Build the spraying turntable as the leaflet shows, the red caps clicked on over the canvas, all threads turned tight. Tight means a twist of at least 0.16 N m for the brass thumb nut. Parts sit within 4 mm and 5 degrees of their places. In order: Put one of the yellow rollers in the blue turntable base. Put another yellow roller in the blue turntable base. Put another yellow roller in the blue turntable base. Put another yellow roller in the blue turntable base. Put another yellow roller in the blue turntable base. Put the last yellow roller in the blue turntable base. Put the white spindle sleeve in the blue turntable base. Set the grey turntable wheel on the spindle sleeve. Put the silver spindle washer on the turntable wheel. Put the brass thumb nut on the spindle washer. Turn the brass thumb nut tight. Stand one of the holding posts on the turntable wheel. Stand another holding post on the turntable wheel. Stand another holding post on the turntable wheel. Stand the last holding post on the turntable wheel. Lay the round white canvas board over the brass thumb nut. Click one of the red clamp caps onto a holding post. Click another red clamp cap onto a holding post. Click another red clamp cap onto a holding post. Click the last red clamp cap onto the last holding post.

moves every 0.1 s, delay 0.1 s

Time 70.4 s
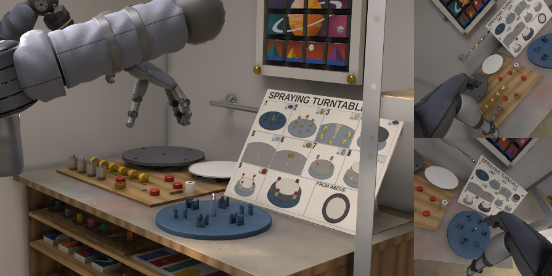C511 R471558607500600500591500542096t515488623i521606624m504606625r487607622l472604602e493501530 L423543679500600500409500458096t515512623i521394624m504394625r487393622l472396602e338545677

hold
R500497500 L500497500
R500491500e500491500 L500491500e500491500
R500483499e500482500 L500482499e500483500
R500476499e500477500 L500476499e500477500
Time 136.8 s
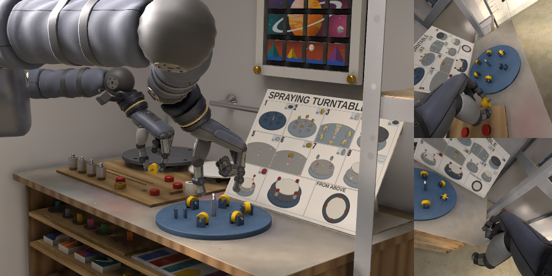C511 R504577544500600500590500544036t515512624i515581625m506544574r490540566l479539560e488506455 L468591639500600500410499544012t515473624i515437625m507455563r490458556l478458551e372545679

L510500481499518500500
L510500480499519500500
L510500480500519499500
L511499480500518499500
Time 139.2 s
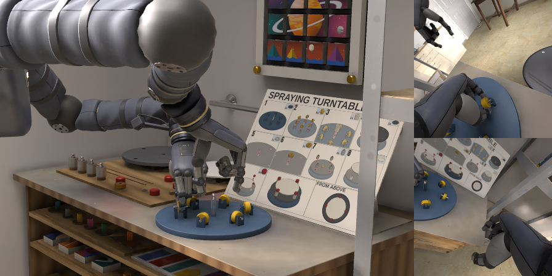C511 R504577544500600500590500544036t515512624i515581625m506544574r490540566l479539560e488506455 L484605608500600500482500598012t515473624i515437625m507455563r490458556l478458551e411563662

hold
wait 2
Lt501494499i501505499
Lt500501500i500501500
Lt500502500i500499500
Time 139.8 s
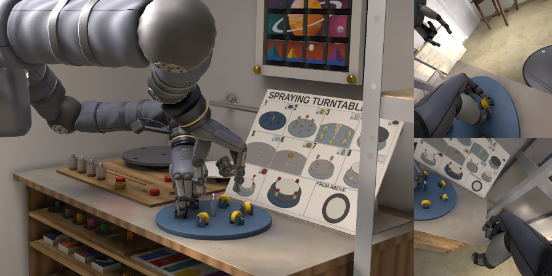C511 R504577544500600500590500544036t515512624i515581625m506544574r490540566l479539560e488506455 L484606608500600500482500598012t515473624i515437625m507455563r490458556l478458551e411563661

Lt500503500i500497500
Lt500503500i500496500
Lt500504500i500493500m500500502r500501502l500501501
Lt500502500m500501507r501503503l500500503
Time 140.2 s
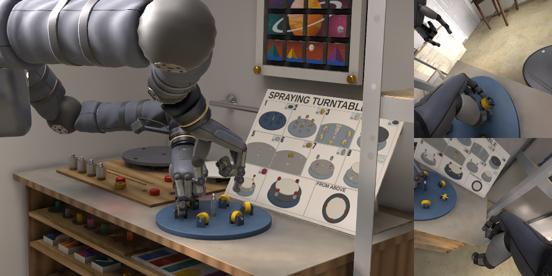C511 R504577544500600500590500544036t515512624i515581625m506544574r490540566l479539560e488506455 L484606608500600500482500598017t515476624i515434625m507455563r490458556l478458551e411563661

Lm500502507r500501506l500501503
Lm499501507r500501504l501502506
Lm499500505r500500503
L500496500500499500500t500502500i500497500r500500502l500500503
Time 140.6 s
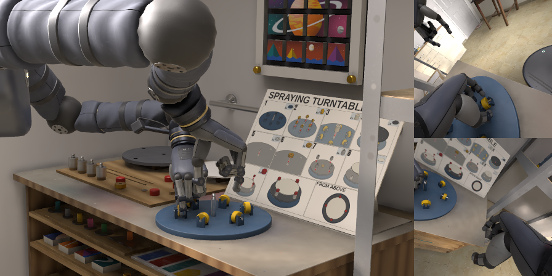C511 R504577544500600500590500544036t515512624i515581625m506544574r490540566l479539560e488506455 L484606608500600500482500598021t515479624i515428625m507457569r490460561l478459554e411563661

L500488500m500500502r500500502l500500502
L500479504500496500500r500500502
L500472510500489500500m500500501r500500502
L501472518500484500500r500500502
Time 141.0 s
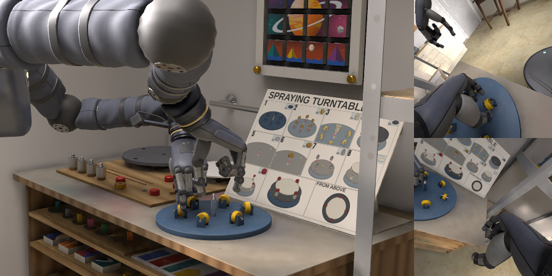C511 R504577544500600500590500544036t515512624i515581625m506544574r490540566l479539560e488506455 L484603608500600500480500598024t515480624i515426625m506457574r490460564l478460559e410562663

L502481526500483500500
L502490530500483500500
L502495531500483500500
L502498531500482500500
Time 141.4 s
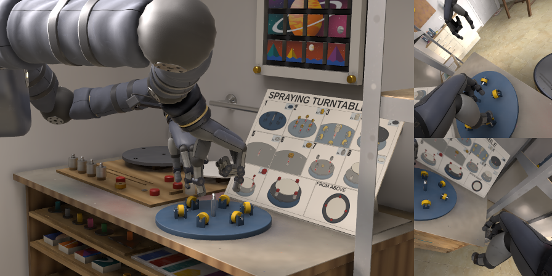C511 R504577544500600500590500544036t515512624i515581625m506544574r490540566l479539560e488506455 L485592619500600500455500589025t515480624i515425625m506457574r490460566l478461559e404558669

L502500530500482500500
L502501530500483500500
L502500530500483500500
L502500531500482500500
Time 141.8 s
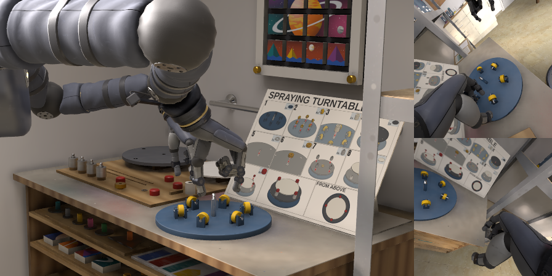C511 R504577544500600500590500544036t515512624i515581625m506544574r490540566l479539560e488506455 L486592632500600500433500574025t515480624i515425625m506457574r490460566l478461559e397556672

L502500531500482500500
L502500532500483500500
L502500534500483500500
L502503536501484500500
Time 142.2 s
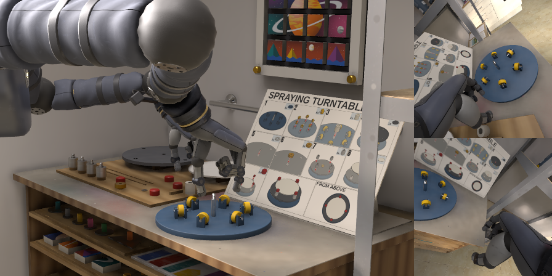C511 R504577544500600500590500544036t515512624i515581625m506544574r490540566l479539560e488506455 L487592644500600500417500556025t515480624i515425625m506457574r490460566l478461559e391553675

L502508538501486500500
L502512530500491500500
L501515516500496500500
L501513505
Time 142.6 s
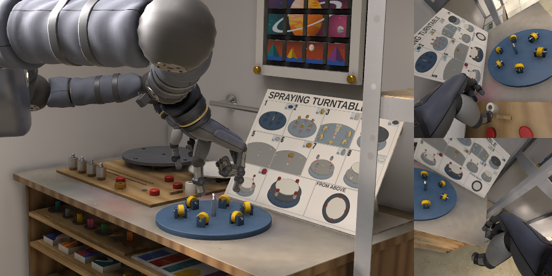C511 R504577544500600500590500544036t515512624i515581625m506544574r490540566l479539560e488506455 L488595662500600500406500535025t515480624i515425625m506457574r490460566l478461559e387552676

hold
L500501499
hold
hold
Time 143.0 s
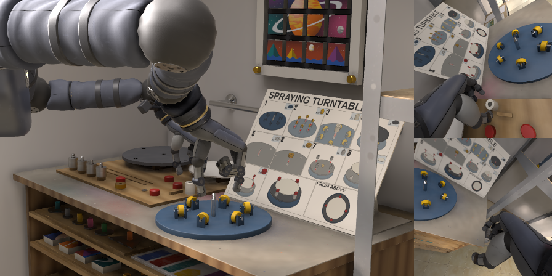C511 R504577544500600500590500544036t515512624i515581625m506544574r490540566l479539560e488506455 L488599663500600500406500534025t515480624i515425625m506457574r490460566l478461559e387553676

L500505501
L500510501
L500514500
L500516501
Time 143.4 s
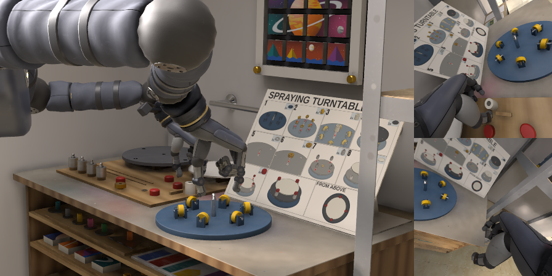C511 R504577544500600500590500544036t515512624i515581625m506544574r490540566l479539560e488506455 L488601663500600500406500534025t515480624i515425625m506457574r490460566l478461559e387553675

L501513500
L500509500
L500505500
hold
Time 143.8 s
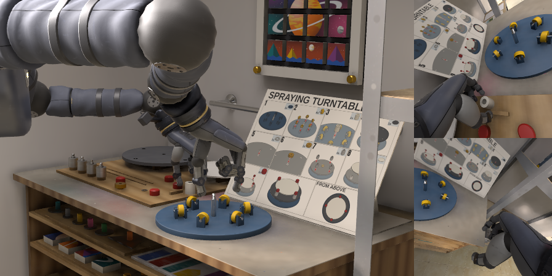C511 R504577544500600500590500544036t515512624i515581625m506544574r490540566l479539560e488506455 L488606663500600500406500534025t515480624i515425625m506457574r490460566l478461559e387555674

hold
Lt501496500i500504500
Li500505500
Lt500496500i500505500
Lt500496500i500505500
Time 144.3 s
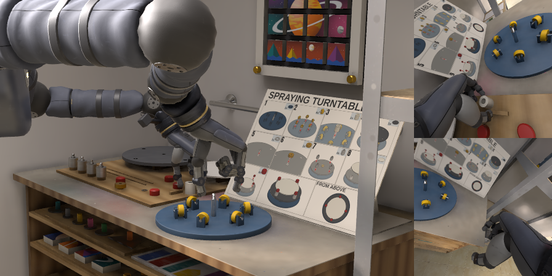C511 R504577544500600500590500544036t515512624i515581625m506544574r490540566l479539560e488506455 L488607663500600500406500534021t515478624i515428625m506457574r490460566l478461559e387556674

Li500505500
Lt500497500i500505500
Lt500497500i500505500
Lt500496500i500505500
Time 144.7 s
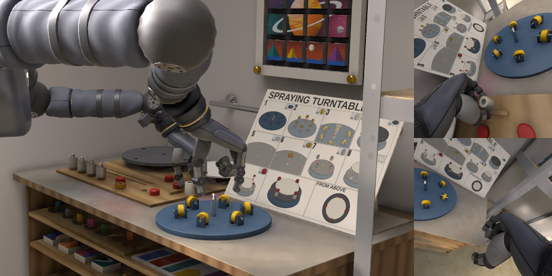C511 R504577544500600500590500544036t515512624i515581625m506544574r490540566l479539560e488506455 L488607663500600500406500534014t515474624i516434626m506457574r490460566l478461559e387556674

Lt500499500i500502499
Lt500495499i500506498m500500499r500500499
Lt500491498i501510497m500500497r500500497l501500497
Lt501489497i502511497
